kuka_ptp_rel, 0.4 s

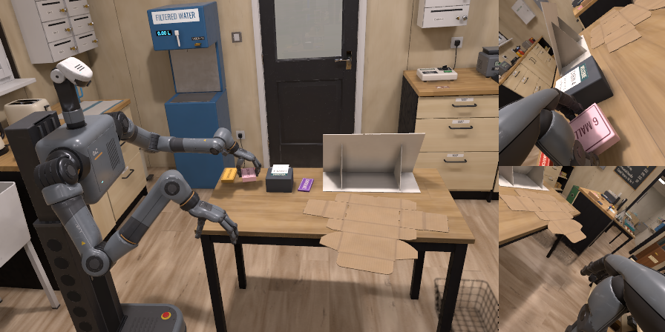R joints 16 18 -8 123 12 -99 20, 548 -230 993, 0 0 -100, 100 0 0, 96, tips 17 -13 122, 29 106 123, 6 107 125, -18 107 121. L joints 5 52 -11 101 34 -61 32, 578 425 865, 0 0 -100, -98 -17 0, 61, tips 17 -8 124, 27 -85 125, 6 -86 125, -16 -86 121. Torso joints 675. Base. Camera 806 -1220 1725, -12 89 -44, 99 9 -8

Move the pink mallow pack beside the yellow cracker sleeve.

R: PTP_REL {A1 -0.08, A2 0.02, A3 0.08, A4 0.09, A5 0.05, A6 0.01, A7 -0.04}
L: PTP_REL {A1 -0.12, A2 0.97, A3 -0.64, A4 -8.85, A5 9.11, A6 9.05, A7 -14.33}
L: GRIP(45.7)
